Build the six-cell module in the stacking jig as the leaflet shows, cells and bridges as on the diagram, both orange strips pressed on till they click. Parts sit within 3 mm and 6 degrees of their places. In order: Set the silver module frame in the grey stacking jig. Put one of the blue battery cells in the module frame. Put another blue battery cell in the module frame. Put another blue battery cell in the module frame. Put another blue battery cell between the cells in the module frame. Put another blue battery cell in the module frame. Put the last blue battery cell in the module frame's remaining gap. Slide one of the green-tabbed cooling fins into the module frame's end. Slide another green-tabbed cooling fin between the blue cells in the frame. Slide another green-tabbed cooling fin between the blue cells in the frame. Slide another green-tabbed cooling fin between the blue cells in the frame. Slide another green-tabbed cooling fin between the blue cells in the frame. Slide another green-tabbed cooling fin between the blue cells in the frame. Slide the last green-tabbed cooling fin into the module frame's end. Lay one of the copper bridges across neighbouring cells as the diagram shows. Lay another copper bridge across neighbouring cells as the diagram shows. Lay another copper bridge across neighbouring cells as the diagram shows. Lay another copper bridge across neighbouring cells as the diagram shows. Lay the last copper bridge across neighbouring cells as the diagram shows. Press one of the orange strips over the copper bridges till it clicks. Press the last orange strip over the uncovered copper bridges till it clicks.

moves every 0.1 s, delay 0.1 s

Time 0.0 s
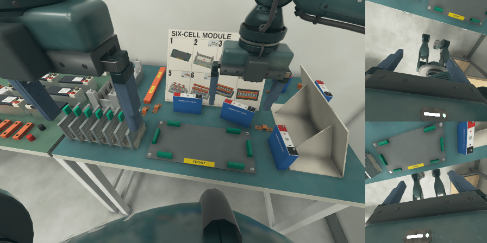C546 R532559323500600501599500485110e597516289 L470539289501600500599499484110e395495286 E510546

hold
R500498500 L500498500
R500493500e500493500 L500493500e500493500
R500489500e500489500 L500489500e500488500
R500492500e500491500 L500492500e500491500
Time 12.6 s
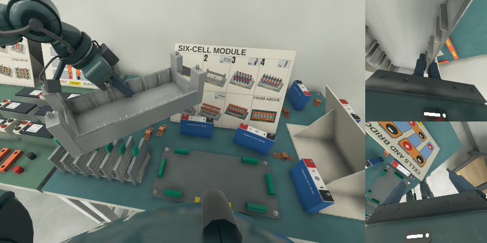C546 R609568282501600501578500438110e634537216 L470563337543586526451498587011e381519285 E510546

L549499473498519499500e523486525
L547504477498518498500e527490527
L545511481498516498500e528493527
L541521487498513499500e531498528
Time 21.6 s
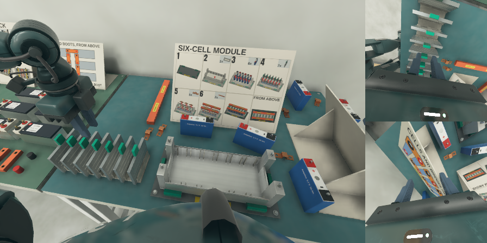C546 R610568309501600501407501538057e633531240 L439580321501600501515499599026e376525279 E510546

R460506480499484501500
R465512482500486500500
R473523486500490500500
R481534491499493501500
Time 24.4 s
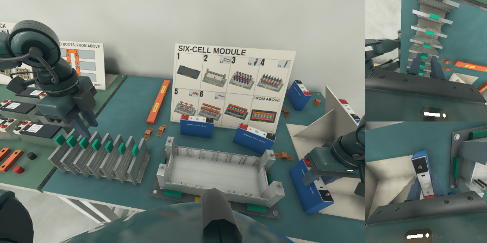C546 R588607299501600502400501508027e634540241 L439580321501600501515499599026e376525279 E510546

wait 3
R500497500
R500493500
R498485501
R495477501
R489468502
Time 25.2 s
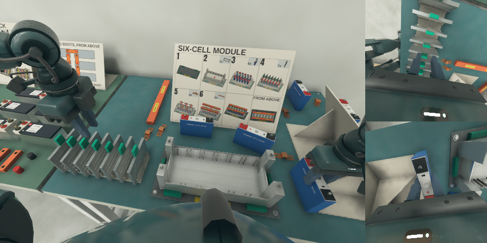C546 R588605299501600501400501508027e633539240 L439580321501600501515499599026e376525279 E510546

R483462503500501500500
R476459505e495487521
R471458505e492484527
R468460505500501500500e490481529
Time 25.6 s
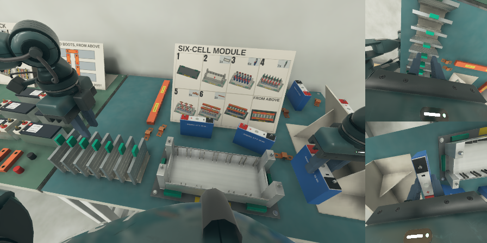C546 R579587300501600501400501509027e631534249 L439580321501600501515499599026e376525279 E510546

R467465506e487481531
R462473507500501500500e483484536
R457482508e479486539
R453491508500501500500e474487541
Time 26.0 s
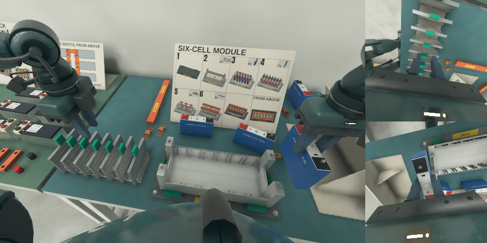C546 R563574303501600501401501511027e623526265 L439580321501600501515499599026e376525279 E510546

R450496508e470488541
R449499508500502501500e466489539
R450499508
R450501508
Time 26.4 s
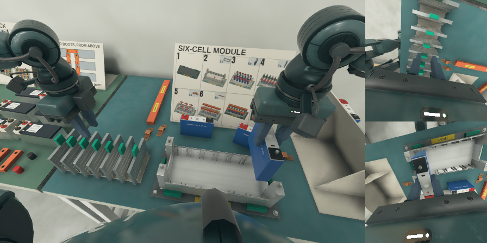C546 R540572306500600501401500513027e608521283 L439580321501600501515499599026e376525279 E510546

R450503509501501500500
R451506509500502500500
R454508508
R463507506
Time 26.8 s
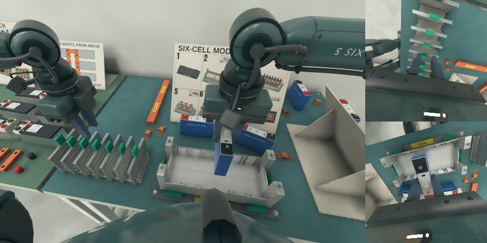C546 R518575310500600500401500515027e589521295 L439580321501600501515499599026e376525279 E510546

R473505504501501501500
R485502503
hold
R499498501
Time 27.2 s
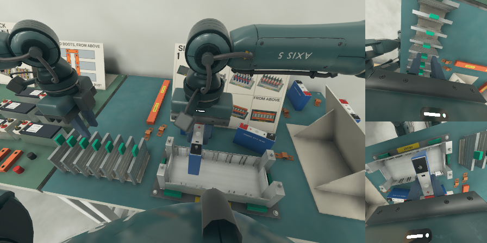C546 R508577312500600501401499516027e582522298 L439580321501600501515499599026e376525279 E510546

R500498500
hold
hold
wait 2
R500501500500500499500
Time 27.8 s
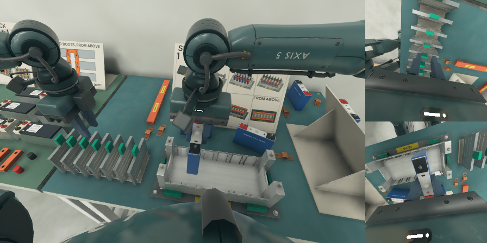C546 R508577312499600501401499515027e582522298 L439580321501600501515499599026e376525279 E510546

R500504500
R499510499500499499500
R499515499
R500519500
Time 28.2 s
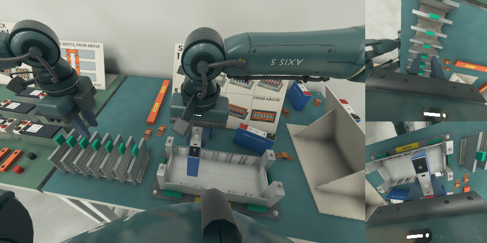C546 R508582312501600501401501515027e581524299 L439580321501600501515499599026e376525279 E510546

R500521500
R500520499
R500517500
R500515500
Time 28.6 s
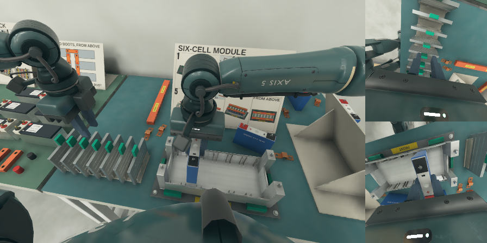C546 R508591312501600501401501515027e581528300 L439580321501600501515499599026e376525279 E510546

R500514500
R500515500
R500516500
R500515500
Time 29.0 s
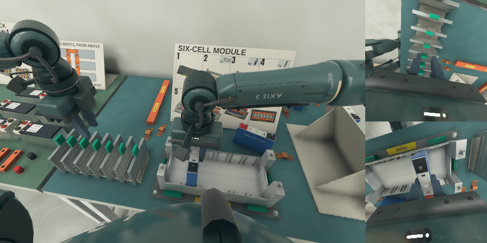C546 R508599312501600501401501515027e580533301 L439580321501600501515499599026e376525279 E510546

R500513500
R500509500
R500505500
R500501500
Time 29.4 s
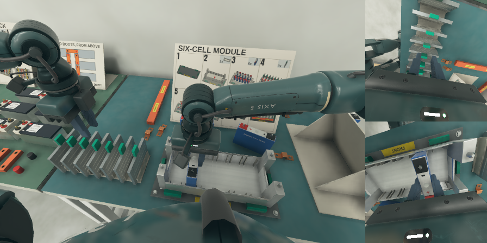C546 R508604312501600501401501515027e580536301 L439580321501600501515499599026e376525279 E510546

R500500500
hold
hold
R500501500500500500510
R500501500500500500506
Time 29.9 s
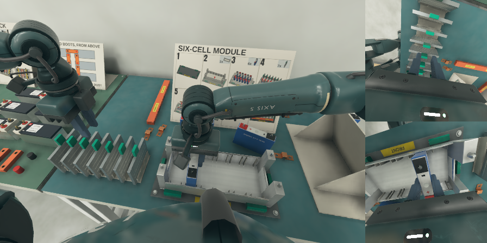C546 R508605312501600502401501515027e580536301 L439580321501600501515499599026e376525279 E510546

hold
hold
hold
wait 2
R501497500 L506501503500500500519
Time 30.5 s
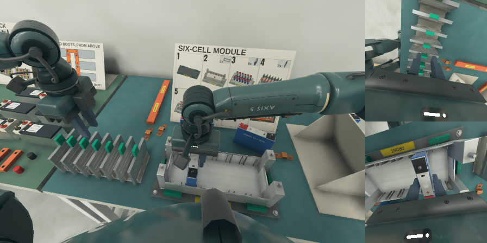C546 R508605312501600502401501515033e580536301 L439580321501600501515499599026e376525279 E510546

R501493500 L514503506
R500487500 L527505512
R501482500e501487499 L538507517
R508479498 L545509519
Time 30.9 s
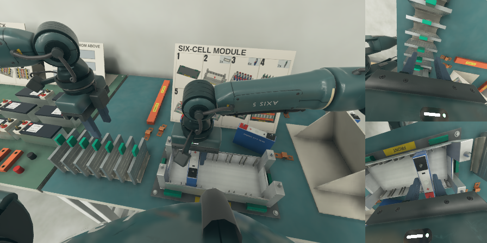C546 R508600312501600502401501515033e580533301 L451583326501600500515499599045e384520290 E510546

R517479495 L549509520
R529483491 L550509521
R539485489 L550509522e549494533
R545486487499500500500 L550510522501501499500e549497528
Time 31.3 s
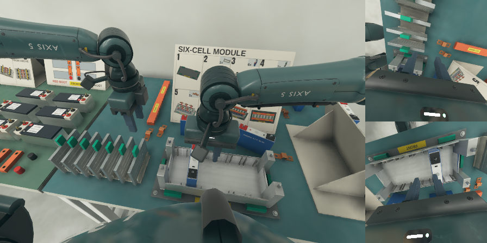C546 R520592309501600502401500515033e593528295 L472587335501600500515500599045e404515307 E510546

R548487486 L550509522e549502525
R548487486 L550509521e549504522
R548487486 L550509522
R549488486 L549509522
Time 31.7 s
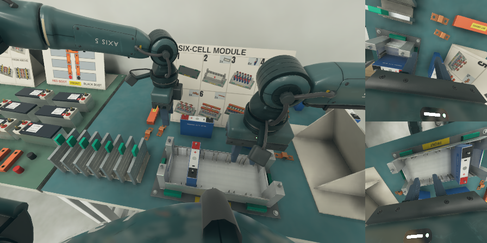C546 R542586302501600502401500515033e613526280 L494591345501600500516499599045e426517317 E510546

R549488486 L547509520
R548487486 L539508517
R548487485499500500500e528503448 L529505513
R549487486e523503446 L516502508
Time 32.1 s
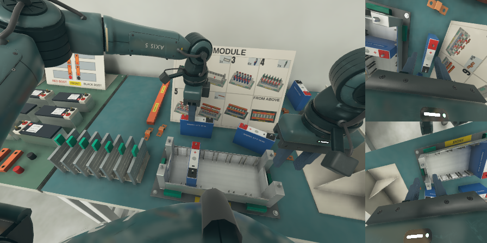C546 R563580296501600501401500515033e628528258 L512594352501600500516500599045e444522321 E510546

R548488486 L506501504
R548488486 L501501502500500500500
R548487486 L500500500
R549487486
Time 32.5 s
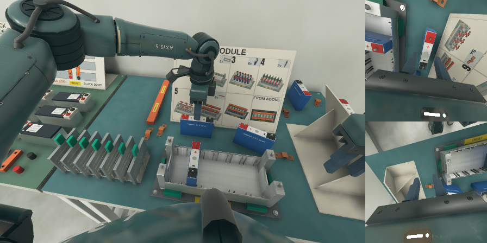C546 R585574289500600501401500515033e634532234 L513594353502600500516500599045e446523321 E510546

R549487487
R545488488
R540490489
R530493492
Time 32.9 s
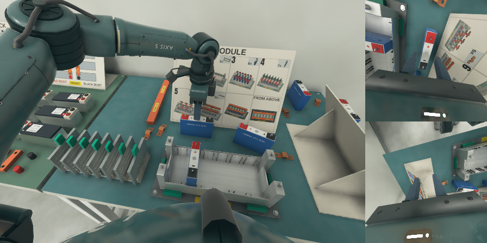C546 R605569283500600501401500515033e634537219 L513594353502600500516499599045e446523321 E510546

R518495496
R508497499
hold
hold
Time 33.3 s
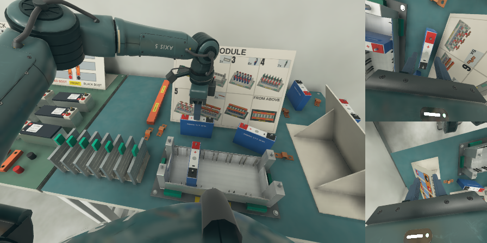C546 R610568282501600500401501515033e634538216 L513594353502600500516499599045e446523321 E510546

L500503500
L500506501
L501512501500501500500
L501517501
L500520500
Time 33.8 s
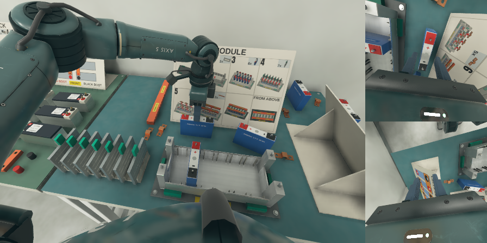C546 R610568282501600500401501515033e634537216 L513597353502600500517500599045e447524321 E510546

L500519500
L500515500
L500510500
L500505500
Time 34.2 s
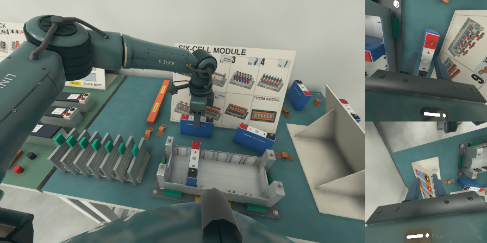C546 R610568282501600500401501515033e634537216 L514606353502600500517499599045e448529322 E510546

hold
hold
L500500500500500500460
L500500500500500500460
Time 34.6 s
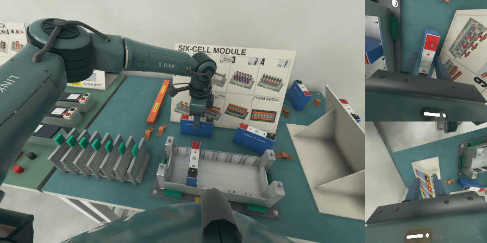C546 R610568282501600500401501515033e634537216 L514606353502600500517499599045e448529322 E510546

L500500500500500500460
hold
hold
hold
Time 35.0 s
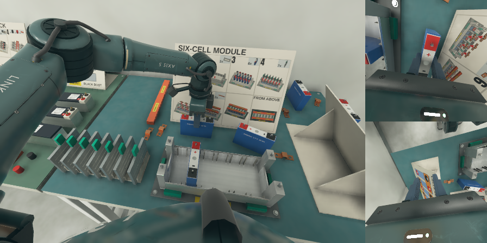C546 R610568282501600500401501515033e634537216 L514606353502600500517499599027e448529322 E510546

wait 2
L500497500
L500492500
L501482498500502500500
L502473495501505500500
L505464488501512500500
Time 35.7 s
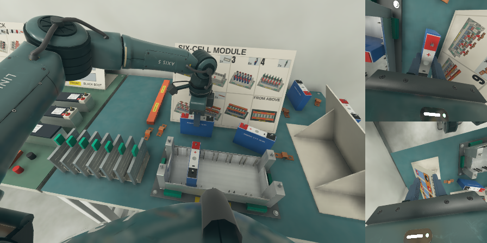C546 R610568282501600500401501515033e634537216 L514602352501600500519499598027e447526321 E510546

L508459480500519500500e498477496
L510461473500525500500e499477495
L511469470500529500500e499481495
L511480469500531500500
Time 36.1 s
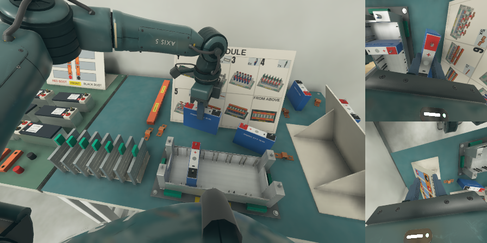C546 R610568282501600500401501515033e634537216 L517586343501600501549498587027e446517319 E510546

L512489468500531501500
L512495468500531501500
L512498468499531500500
L512501468499531500500
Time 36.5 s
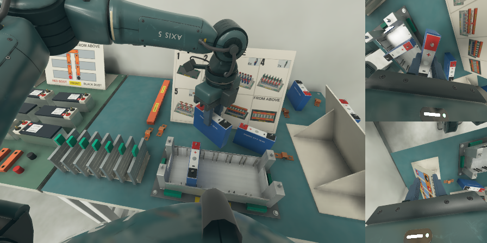C546 R610568282501600500401501515033e634537216 L522582328501600501584499554027e448516319 E510546

L512502468500531500500
L512505469500531500500
L512508470500530500500
L510508475500524500500e514503499
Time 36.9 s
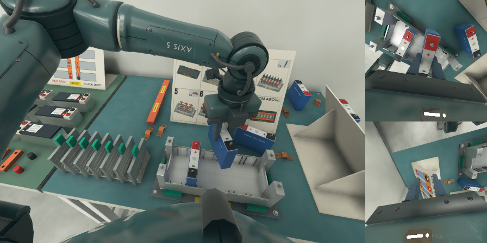C546 R610568282501600500401501515033e634537216 L528585314501600501600499508027e453518319 E510546

L507506481500518500500e510502499
L503503490500510500500e506501499
L501500496499504500500e503499499
R500500500 Le501500500
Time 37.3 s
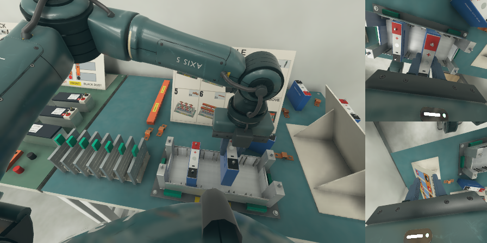C546 R610568282501600500401501515033e634537216 L530588307501600500599499485027e456518319 E510546

L500498500
hold
hold
hold
L500498500501500500500
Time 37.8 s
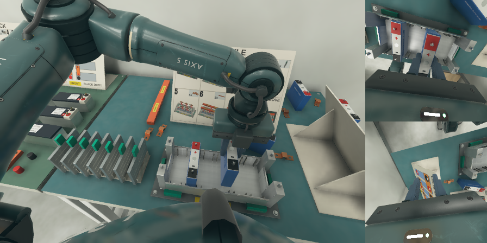C546 R610568282501600500401501515033e634538216 L530588307501600500599499484027e456519319 E510546

L500499500
L500501499
L499503498
L499507498499500501500
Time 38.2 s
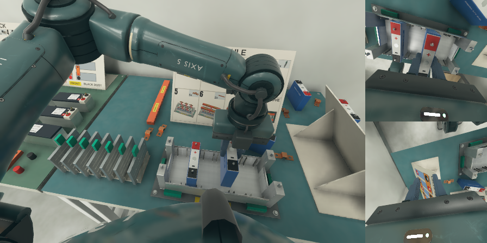C546 R610568282501600500401501515033e634538216 L530589307501600501599499484027e457519319 E510546

L499511499
L500513499
L500514500
L500515500
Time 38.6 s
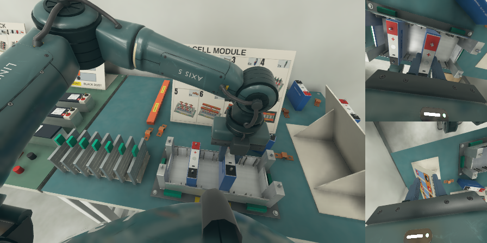C546 R610568282501600500401501515033e634538216 L530595307500600500599499484027e458523320 E510546

L499516500
L500515500500500500500
L500514500
L500510500
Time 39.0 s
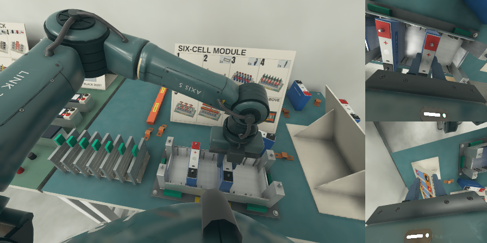C546 R610568282501600500401501515033e634538216 L530603307501600500599499484027e458527320 E510546

L500506500
hold
L500501500
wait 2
L500502500500500500510
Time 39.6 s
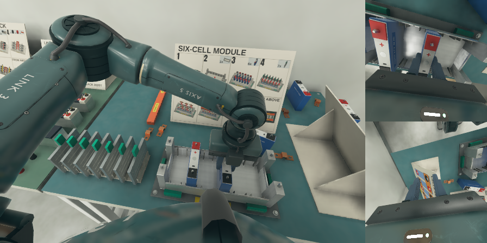C546 R610568282501600500401501515033e634538216 L530604307501600500599499484027e459528320 E510546

L500502500500500500506
hold
hold
hold
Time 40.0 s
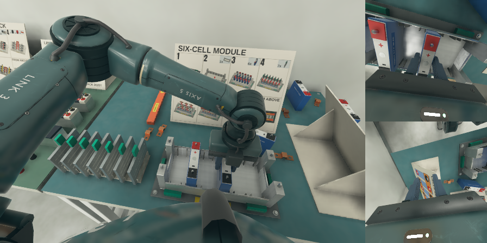C546 R610568282501600500401501515033e634538216 L530605307501600500599499484033e459528320 E510546

hold
R496500505500497500512 L500497500
R491500511500493500500 L500493500
R482500520500488500500 L499488500
R475500529500482500500 L498483500
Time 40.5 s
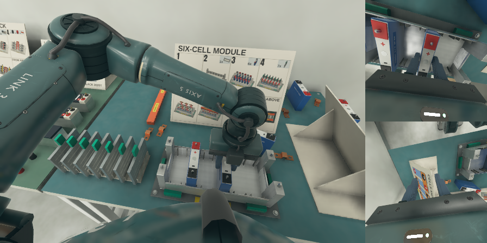C546 R605568287501600500400501505045e635535223 L530602307501600500599499484033e458527320 E510546

R470500536500479500500 L493481501500499500500
R467500539500477500500e495482548 L485481503500498500500
R466499540500476501500 L473485504500495500500e473485500
R465499540501476501500 L462488506500493500500
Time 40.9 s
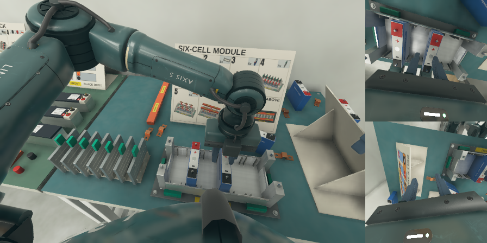C546 R593568302501600500403501474045e633530238 L525595308501600500599499487033e454523320 E510546

R466501539501476500500 L455491507500493500500
R467501539501476500500 L451492508500492500500
R468507537500478500500 L450492508500492500500
R471515534501480500500 L450492508499492501500
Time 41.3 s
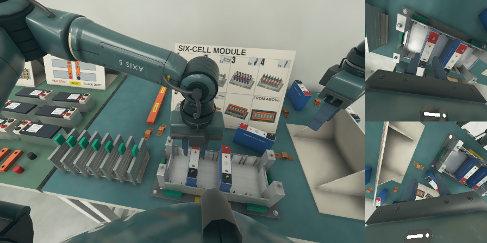C546 R578568319501600500419501441045e626525260 L505590311502600501600498499033e434518319 E510546

R475526529501483501500 L451493508499492501500e450496484
R479534525500485501500 L451493508500492500500
R481539523501486500500 L451493508500492500500
R482540522501487500500 L451492508500492501500
